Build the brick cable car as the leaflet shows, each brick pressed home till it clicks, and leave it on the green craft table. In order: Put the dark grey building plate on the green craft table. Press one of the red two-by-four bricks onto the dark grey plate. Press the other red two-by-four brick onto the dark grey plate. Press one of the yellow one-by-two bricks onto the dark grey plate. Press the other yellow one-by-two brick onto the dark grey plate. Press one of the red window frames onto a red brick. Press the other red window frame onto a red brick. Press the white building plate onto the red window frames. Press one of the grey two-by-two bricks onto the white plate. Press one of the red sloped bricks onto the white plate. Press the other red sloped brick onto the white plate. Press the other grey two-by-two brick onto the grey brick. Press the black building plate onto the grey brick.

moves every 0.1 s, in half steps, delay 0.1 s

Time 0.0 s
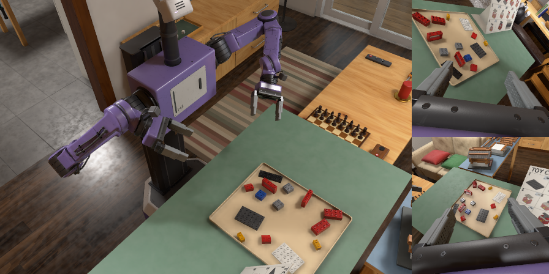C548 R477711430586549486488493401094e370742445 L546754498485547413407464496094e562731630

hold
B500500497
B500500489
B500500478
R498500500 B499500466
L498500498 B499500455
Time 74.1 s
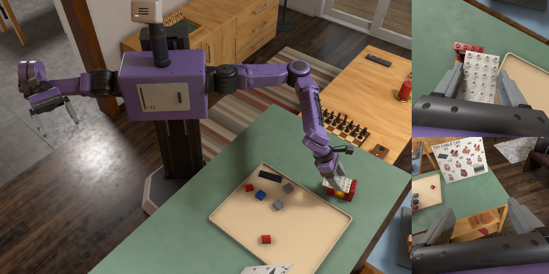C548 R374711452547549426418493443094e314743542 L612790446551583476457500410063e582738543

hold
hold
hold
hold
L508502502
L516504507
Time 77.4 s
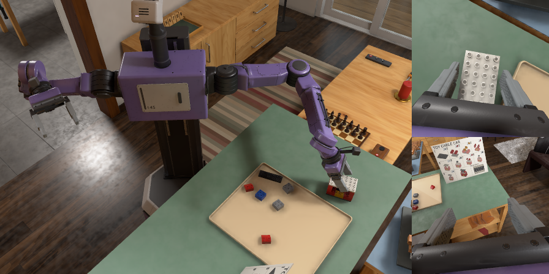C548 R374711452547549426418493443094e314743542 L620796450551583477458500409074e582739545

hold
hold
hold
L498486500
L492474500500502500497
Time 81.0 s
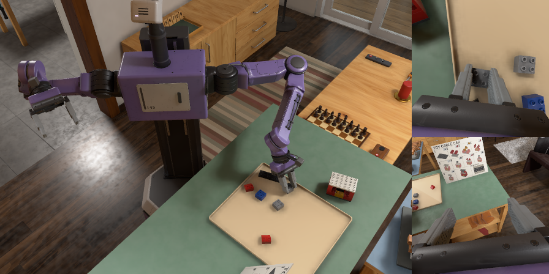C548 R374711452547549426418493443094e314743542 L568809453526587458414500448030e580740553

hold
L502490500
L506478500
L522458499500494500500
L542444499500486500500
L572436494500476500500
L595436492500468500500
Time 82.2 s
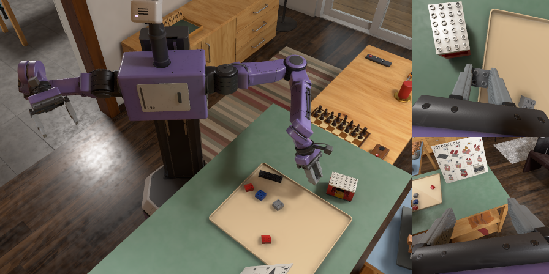C548 R374711452547548426418493443094e314743542 L596790451537587468435500424030e581739552

L611472493500462498500
L595482494500468498500
L574494496500474498500
L550502497500482498500
L528506498
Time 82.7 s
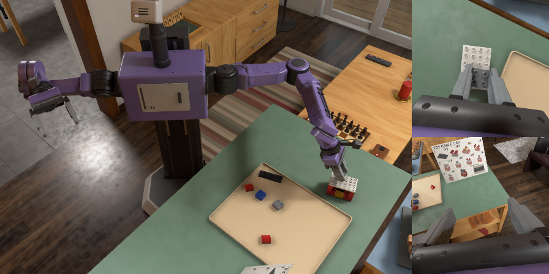C548 R374711452547549426418493443094e314743542 L617786450544587478455500411030e582738545

L514506499
hold
hold
hold
L500508502
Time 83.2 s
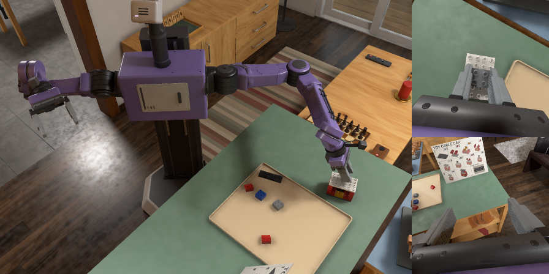C548 R374711452547549426418493443094e314743542 L619787450545587479458500409030e582738544

L498514502
L498518502
L498518500
L500514500
L500512500
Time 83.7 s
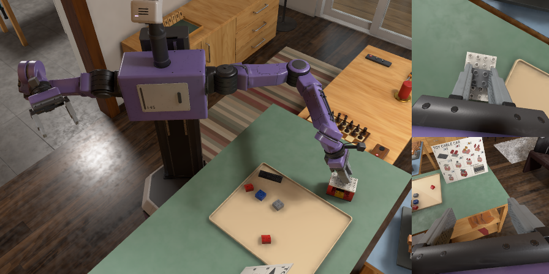C548 R374711452547549426418493443094e314743542 L619790450545587479458500409030e582738544

L500508500
L500508500
L500510500
L500512500
L500514500
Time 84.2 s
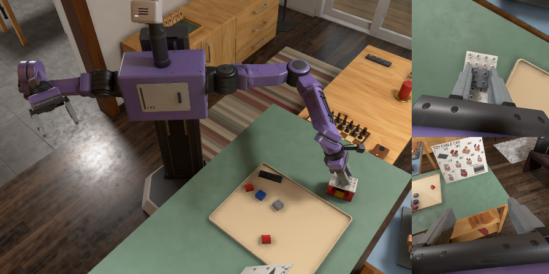C548 R374711452547548426418493443094e314743542 L619792450545587479458500409030e582738544

L500520500500500502500
L500524500502500504500
L500524500
hold
hold
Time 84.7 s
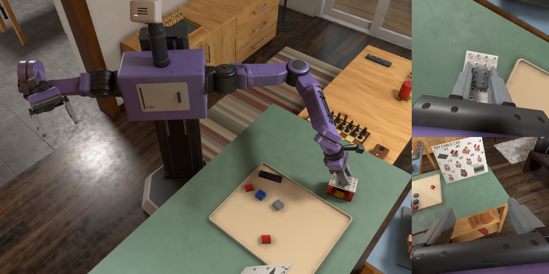C548 R374711453547548426418493443094e314743542 L619792450545587479458500409030e582739544

hold
L500512500
L500504500500500502512
L500502500
hold
hold
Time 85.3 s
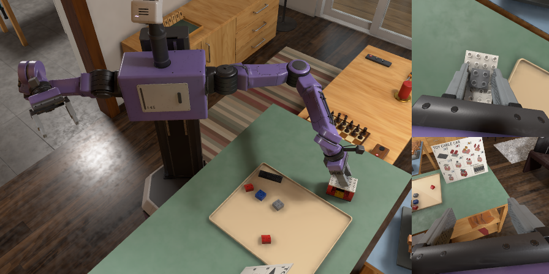C548 R375711452547549426418492443094e314743542 L619793450545587479458500409042e582739544

hold
hold
L502500500
hold
hold
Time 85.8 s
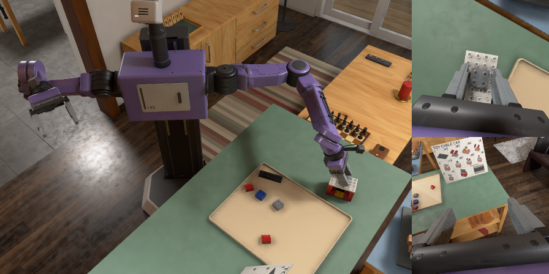C548 R374711452547549426418493443094e314743542 L619793450545587479458500409042e582739544

hold
L498488500500498500500
L496476498500496500500
L486458491502490502500
L475448486502482502500
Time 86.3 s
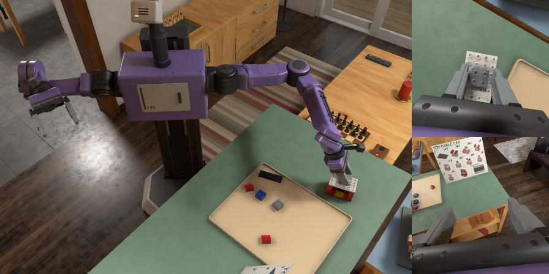C548 R374711452547549426418492443094e314743542 L619789450545587480460500408042e582739544

L459456478502472504500
L448472471502462506500
L440492466504456508500
L438502464503454510503
L434510464501454510500
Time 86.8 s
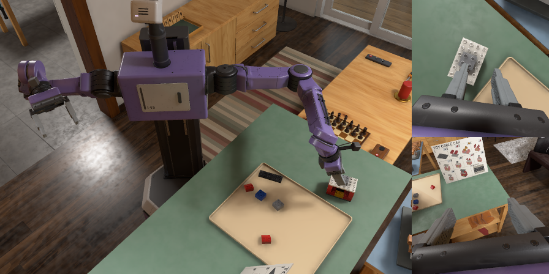C548 R374711452547549426418493443094e314743542 L607784443544590495488500401045e582737531

L434514466501454510500
L434514466499454510500
L434516466499452510500
L434516464499452510500
L432516464499454510500
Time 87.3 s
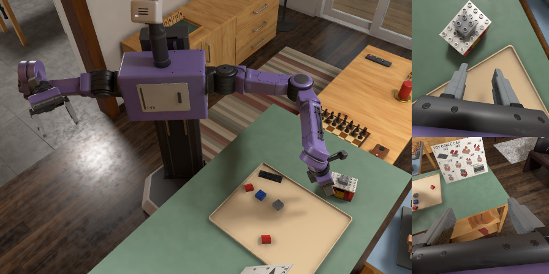C548 R374711452547549426418493443094e314743542 L595787436537593507519500402045e579736516

L432516462497454510500
L432516462495454510503
L434516462496454508500
L432516462496454508500
L432516462496454508500
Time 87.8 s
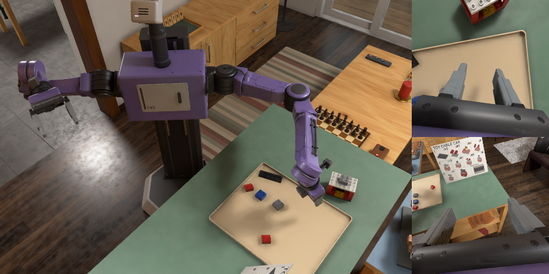C548 R374711452547549426418493443094e314743542 L581790428527595516550500414048e573737503

Re500500502 L432516462493454510500e469518450
L432514462494454508500
L432516462494454508500
L432516460492454508500
L434516460492454508503
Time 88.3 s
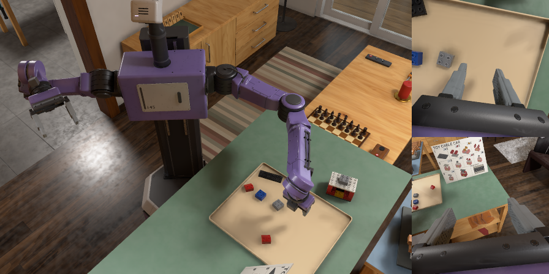C548 R374711452547549426418492443094e314743542 L566794420516597519576500436048e566740493

L434516458492454506500
L434516458492454506500
L432518458492454504500
L432518458490454503500
L432518458490454503500
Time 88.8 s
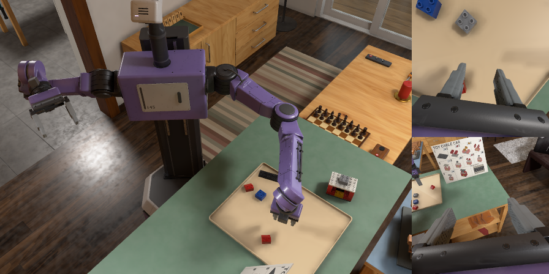C548 R374711452547549426418493443094e314743542 L551798410506599516595500468051e559744485

L436520460490454503500
L440522462490456503500
L448524467492462502500
L459522474494472502500
L475520482496482500500
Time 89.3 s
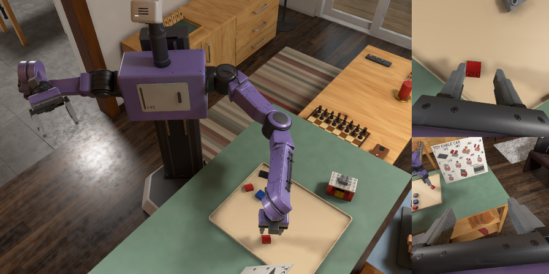C548 R374711452547549426418493443094e314743542 L541802403501599512600500494051e552748480

hold
hold
hold
hold
L500512502
L498526504
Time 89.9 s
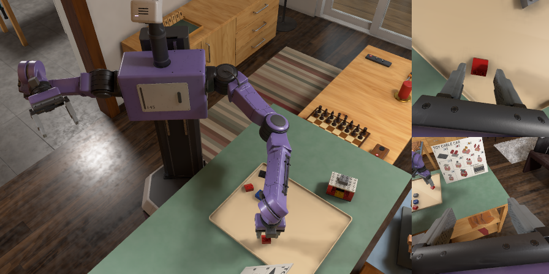C548 R374711452547549426418493443094e314743542 L539803402500599511600500498051e551749479

L498538504
L500538502
L500530502
L500520502
hold
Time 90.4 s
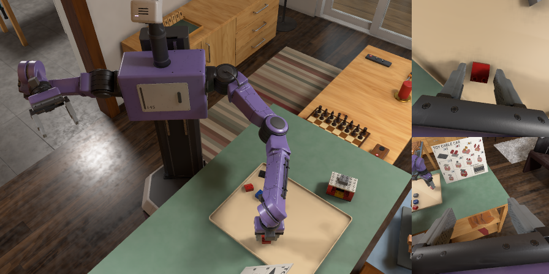C548 R374711452547549426418493443094e314743542 L539810402500599511600500498051e550752480

hold
L500500500
L500500500500500500465
hold
hold
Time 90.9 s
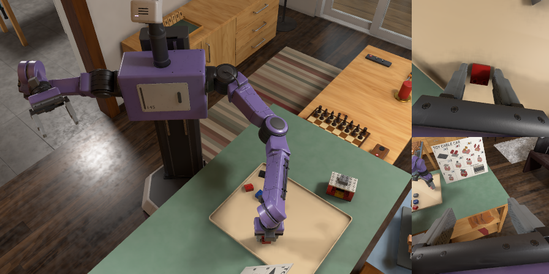C548 R374711452547549426418493443094e314743542 L539811403500599511600500497030e550753480

hold
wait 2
L502490500
L504478502500502500500
L516466507500510500500
L529458514500518500500
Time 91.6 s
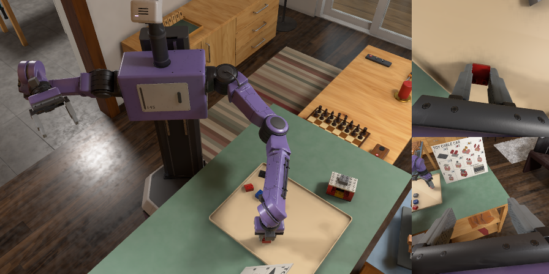C548 R374711452547549426418493443094e314743542 L540808403501599511600500496030e551751480

L547460523500530500500
L560466530500538500500
L568472534500544500500
L572474536500546500500
L574476536502546500500
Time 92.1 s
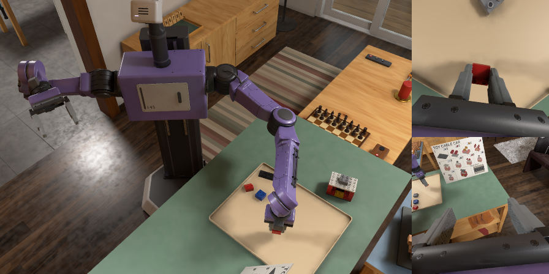C548 R374711452547549426418493443094e314743542 L553800410504599509594500466030e560747487

L574476536502546500500
L574478536502548500500
L574478536500548500500
L574478536500548500500
L574480536500546500500
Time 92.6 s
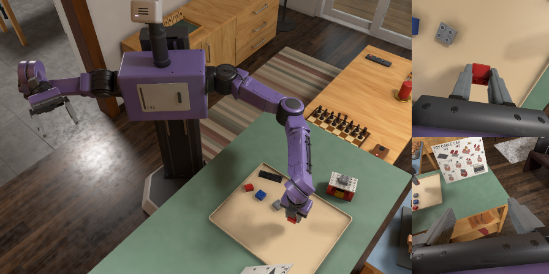C548 R374711452547548426418493443094e314743542 L567796417506599508579500439030e568743496

L572482536500546500500
L574482534500546500500
L574484536500548500500e525494544
L574482534500548500500
L574482536500546500500
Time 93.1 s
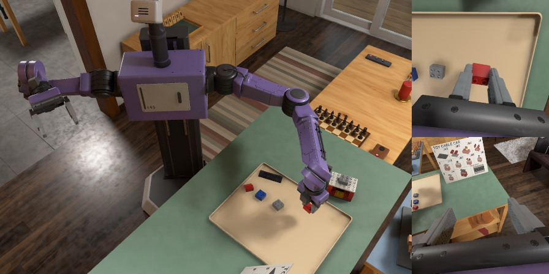C548 R374711452547549426418493443094e314743542 L584792425509599505551500414030e574740505

L572482534500546498500
L572484536500546498500
L572484536500548498500
L574484534500548500500
L574484534500548500500
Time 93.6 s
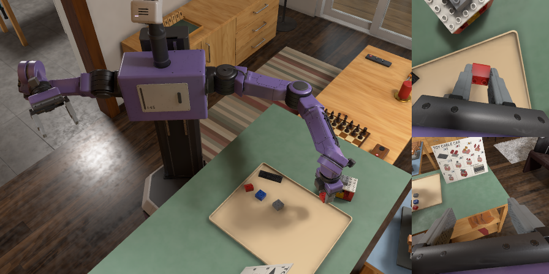C548 R374711452547548426418493443094e314743542 L598789432511599502522500403030e578738513

L572484534502546500500
L572484534500546500500
L572484536500546498500
L572486536500548498500
L572488536500548500500
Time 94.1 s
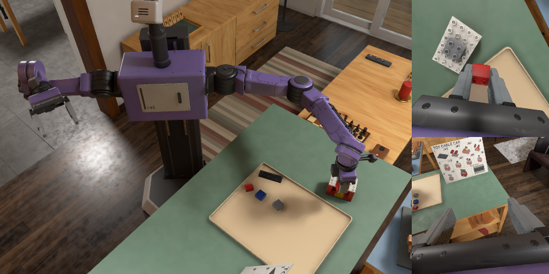C548 R374711452547548426418493443094e314743542 L614785440511599498485500401030e580737519

L570494534500546500500
L566502532500542500500
L556512527500536498500
L539516518500526498500
L523518511500516500500
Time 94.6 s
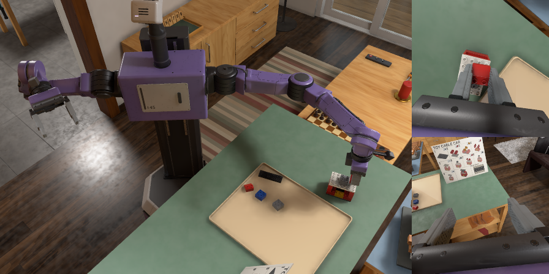C548 R374711452547549426418493443094e314743542 L626787446510599496459500409030e580737522

L512512505500508500500
hold
hold
hold
L496508504
L492514506
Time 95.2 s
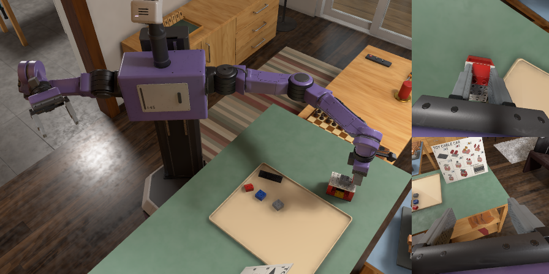C548 R374711452547549426418493443094e314743542 L627788446510599496457500410030e580737522

L490518505
L490516505
L492512504
L494510502
L496510500
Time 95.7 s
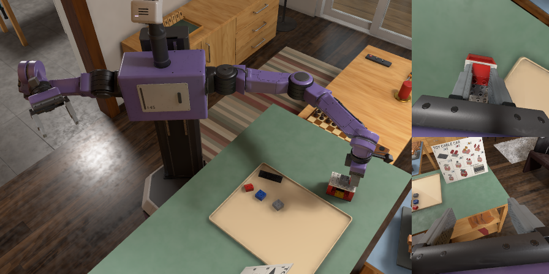C548 R374711452547549426418493443094e314743542 L625791447510599496457500410030e581738524

L498510500
L500508500
L502508500
L502510502
L500512502
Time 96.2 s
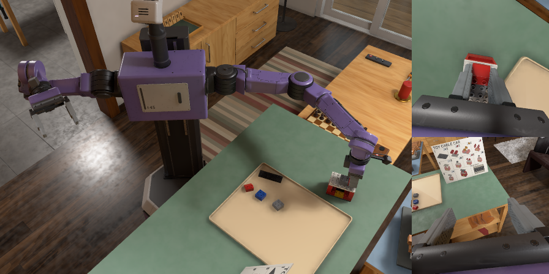C548 R374711452547549426418493443094e314743542 L625793447510599496457500410030e581738524

L500514500500500502500
L500518500
L500522500
L500522500502500502500
L500522500
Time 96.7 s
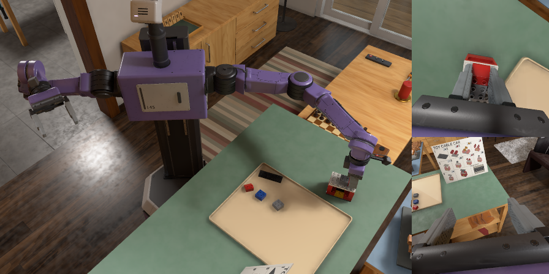C548 R374711452547548426418493443094e314743542 L625794447510599495457500410030e581738524

hold
hold
L500512500
L500504500500500500512
L500502500
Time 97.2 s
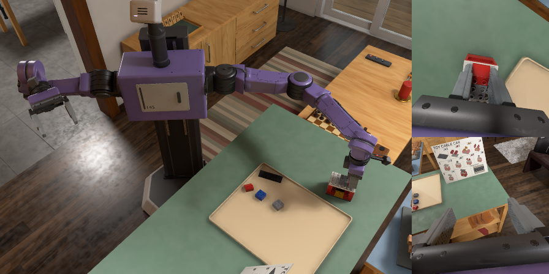C548 R374711452547548426418493443094e314743542 L625795447510599495457500410043e581738524

hold
hold
hold
hold
hold
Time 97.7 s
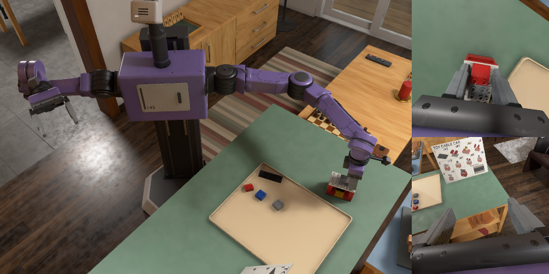C548 R374711452547548426418493443094e314743542 L625794447510599495457500410042e581738524

L502500500
hold
hold
hold
R500496500e500492506 L500496500
R500486500e500480506 L500486500e500486498
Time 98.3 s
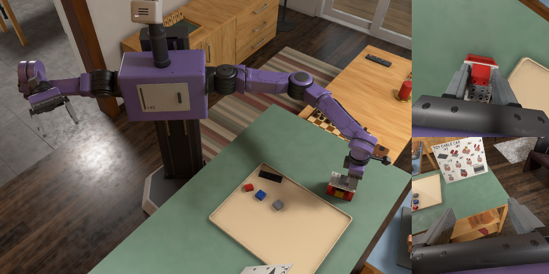C548 R374711452547549426418493443094e314743542 L625794447510599495457500410042e581738524

R500470500e500466504 L500470500e500472498
R500452500e500454498 L500452500e500462498
R500446500e500448496 L500444500e500456498
R500446500e500450496 L500446500e500454500
R500450500e500452498 L500450500e500452500
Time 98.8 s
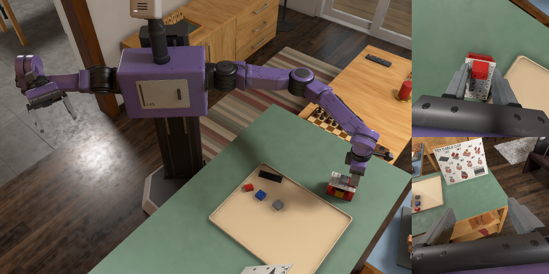C548 R374703452547549426418493443094e314734542 L625786447510599495457500410042e581730524

R500450500e500452500 L500452500e500450500
R500452500e500450502 L500452502e500450500
R500452500e500452502 L500452500e500450500
R500452500e500452502 L500450500e500450500
R500450500e500450500 L500450500e500450498
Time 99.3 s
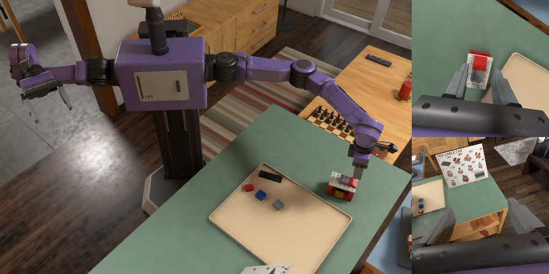C548 R374692452547548426418493443094e314723542 L625775447510599495457500410042e581720524

R500450500e500450500 L500450500e500450500
R500458500e500456504 L500458500e500452500
R500472500e502468506 L500472500e500460500
hold
hold
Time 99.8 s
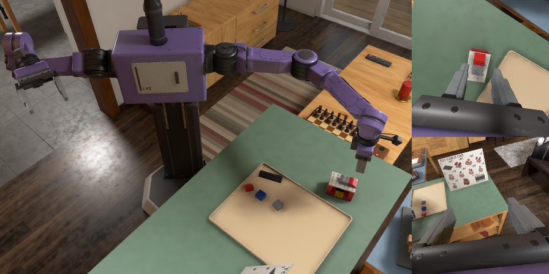C548 R375684452547549426418493443094e314715542 L625767447510599495457500409042e581711524

hold
hold
L486500503500504498500
R498498502 L468502504498508496500
R498498502 L437510508496518494500
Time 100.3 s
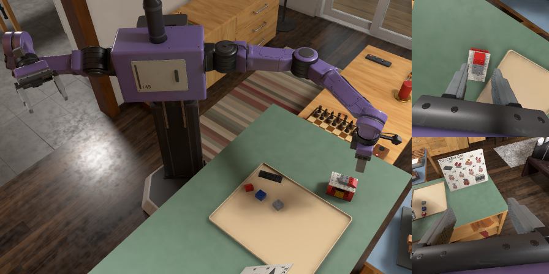C548 R375684452547549426418493443094e314715542 L623767447511599495456500410042e581711526

L411518511494524492503
L391524514495530490500
L379530515493532490500
L373534516493534490500
L371538516490534491500
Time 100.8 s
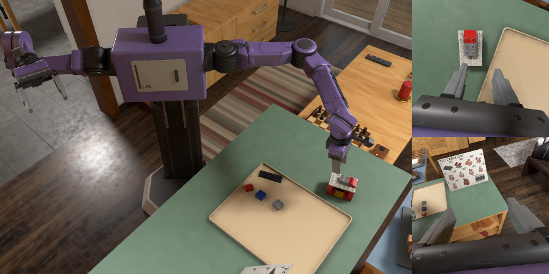C548 R374684452547549426418493443094e314715542 L602772450517598488439500421045e582709539

L371538514490536491500
L373540514490536491503
L373542514490534491500e497494518
L373542514488534493500e497492510
L373544512488534493500
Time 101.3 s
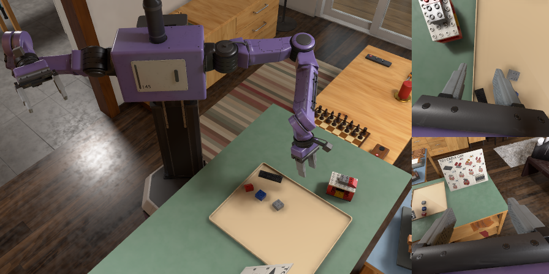C548 R374684452547549426418493443094e314715542 L575781452519595476421501439048e582708545

L375546513488534493500
L375548513488534495500
L375548513488534495503
L375550515488534495500
L377552515486532495500
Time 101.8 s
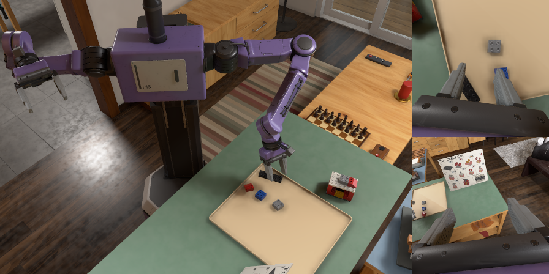C548 R374684452547549426418493443094e314715542 L546792455516591463407501462051e582710541

L385552513488530497500
L399550510488526499500
L427542508492520500500
L454532505494512500500
L478518503
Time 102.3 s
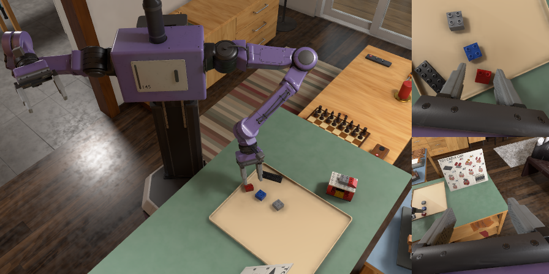C548 R374684452547549426418493443094e314715542 L530801457511589455403500476051e581715530

hold
hold
hold
L500514498500502500494
L500526498
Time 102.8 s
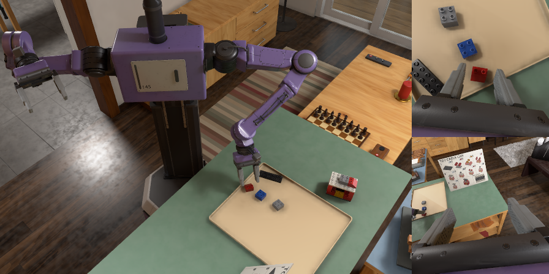C548 R374684452547548426418493443094e314715542 L529803457510588454403500478045e581716529

L500536498
L500536498
L500528500
L500518500
hold
